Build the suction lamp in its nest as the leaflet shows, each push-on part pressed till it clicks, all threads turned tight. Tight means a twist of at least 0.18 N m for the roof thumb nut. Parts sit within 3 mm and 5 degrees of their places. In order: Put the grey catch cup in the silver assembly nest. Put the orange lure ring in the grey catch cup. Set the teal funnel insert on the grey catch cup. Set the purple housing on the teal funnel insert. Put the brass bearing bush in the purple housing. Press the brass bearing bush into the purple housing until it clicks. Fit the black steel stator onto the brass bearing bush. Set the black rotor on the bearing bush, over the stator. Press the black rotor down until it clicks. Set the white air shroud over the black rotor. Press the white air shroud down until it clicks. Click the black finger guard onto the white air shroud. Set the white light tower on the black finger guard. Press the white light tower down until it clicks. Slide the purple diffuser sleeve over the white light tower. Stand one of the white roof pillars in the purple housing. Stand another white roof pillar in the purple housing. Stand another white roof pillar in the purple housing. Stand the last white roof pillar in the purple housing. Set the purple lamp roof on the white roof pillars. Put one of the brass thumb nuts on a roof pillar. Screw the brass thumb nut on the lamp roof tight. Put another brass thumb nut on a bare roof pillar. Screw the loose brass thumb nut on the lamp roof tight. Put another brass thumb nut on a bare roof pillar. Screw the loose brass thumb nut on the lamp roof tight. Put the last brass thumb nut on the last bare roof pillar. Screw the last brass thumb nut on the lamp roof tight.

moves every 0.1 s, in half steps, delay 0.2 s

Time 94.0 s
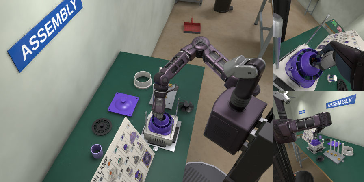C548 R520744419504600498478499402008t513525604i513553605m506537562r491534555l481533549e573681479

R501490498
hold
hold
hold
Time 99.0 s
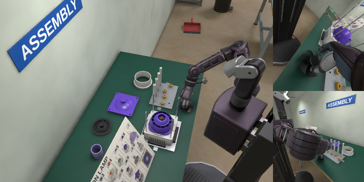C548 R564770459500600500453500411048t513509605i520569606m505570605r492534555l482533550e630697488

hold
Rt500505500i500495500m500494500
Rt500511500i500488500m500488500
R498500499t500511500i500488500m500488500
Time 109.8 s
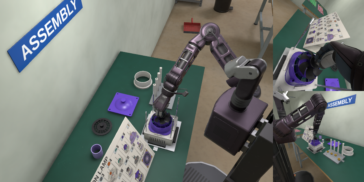C548 R521738418499600500432499427000t513538601i518545602m505545602r492534553l482533548e577657472

R499424502i501507502r500500502l500500503e536486509
R500402496500500500500i501505501e539478506
R501402494i500501500e535478502
R499420497r500500502l500500501e527482500
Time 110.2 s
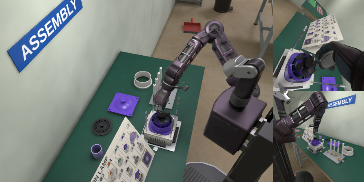C548 R521727419500600500432500427011t512528604i520552605m505552605r492533553l483533548e582657474

R498446499l500500501e516488499
R499472497
R499490497
hold
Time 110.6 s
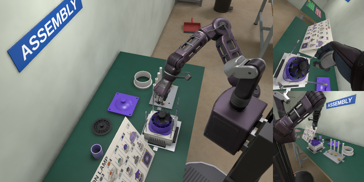C548 R521712419500600500432500427014t512527605i520553605m505553605r492533555l482533550e588653474

R499500497
hold
B501499506
B504497518
B508494534
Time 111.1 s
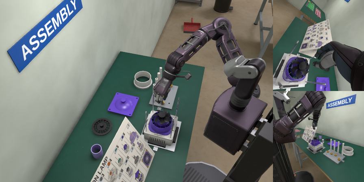C548 R521711419500600500432500427014t512526605i520553605m505553605r492534555l482533550e588652474

B512492549
B515490560
B516489566
B517489570
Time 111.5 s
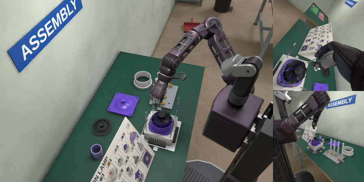C548 R515711414500600500441500419014t512526605i520553605m505553605r492534555l482533550e578652477

B516490568
B515491561
B512492552
B509493539
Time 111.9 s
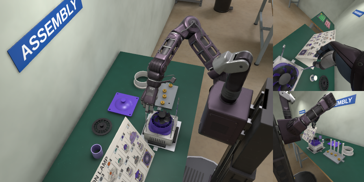C548 R506711405500600500459500409014t512526605i520553605m505553605r492534555l482533550e554652479

B505496523
hold
hold
hold
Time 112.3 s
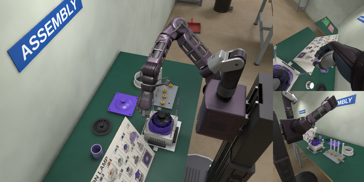C548 R502711400500600500469500405014t512526605i520553605m505553605r492534555l482533550e540652478

hold
hold
R500488504t500492500i500508500m500508500
R500478513500502500500t500480500i500520500m500519500
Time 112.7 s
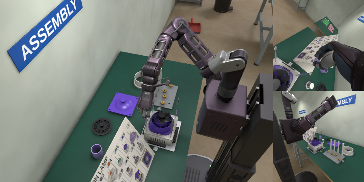C548 R502711400500600500468500405014t512526605i520553605m505553605r492534555l482533550e540652478

R500488545500506500500t500474500i500525500m500525500
R500506576500508500500
R498518593500508500500e550532561
R497526599500510500500
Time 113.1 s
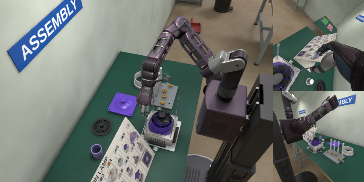C548 R502709407500600500466500406056t512506605i520574606m505574606r492534555l482533550e544654482

R499528596502510501500
R499528596503510499500
R497526595503510499500e553538541
R496526597500510500500e553534533
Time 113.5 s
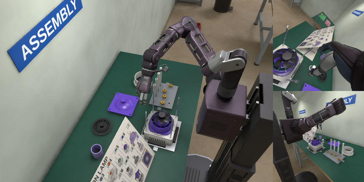C548 R502714429500600499459499409068t512499605i520579605m505579605r492534555l482533550e555662495

R498528597500510500500
R499528596503510499500
R497526595503510499500
R496526597502510501500
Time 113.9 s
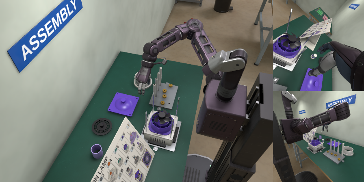C548 R501720450500600499452499412068t512499605i520579605m505580605r492534555l482533550e566671503

R496526597502510501500e534526513
R498528597500512500500e527520509
R497528595500512500500
R497526595503510499500
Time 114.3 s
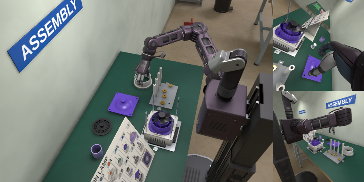C548 R501726472500600500446499416068t512499605i520579605m505580605r492534555l482533550e575678507

R497526595503510499500
R498528597502510501500
R499532596502510501500
R497538590502510501500e485514499
